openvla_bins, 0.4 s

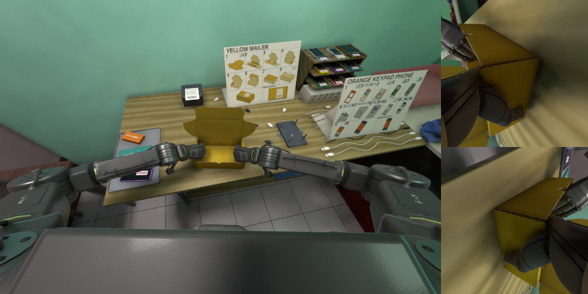R 99 29 685, 14 -21 97, -97 17 18, 4, tips 13 31 104, 18 48 105, 3 46 104, -10 43 102, -23 44 92. L -109 19 692, -10 -20 97, -98 -15 -13, 6, tips 11 -30 104, 17 -48 105, 3 -48 105, -10 -45 102, -23 -47 92. Base. Head 1 57. Camera 611, 0 -54 -84

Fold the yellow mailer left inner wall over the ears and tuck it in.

128 128 128 128 128 128 0 128 128 128 128 128 128 128 128 128 128 128 128 128 128 128 127 124 122 128 133 124 0 128 131 129 128 127 128 128 128 127 128 128 128 128 128 128 128 128 128 128 128
